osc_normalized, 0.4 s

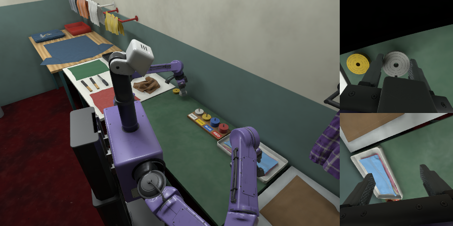R 442 -244 183, 33 9 -94, -94 -9 -34, 93. L 496 518 53, 21 -3 -98, -16 -99 0, 54. Base. Camera -2 -633 887, 25 73 -63, 94 -35 -3

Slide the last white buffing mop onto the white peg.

[0.000, 0.000, 0.000, 0.000, 0.000, 0.000, -0.97, 0.019, -0.392, 0.195, 0.000, -0.004, -0.240, -0.12, 0.000, 0.000, 0.000]
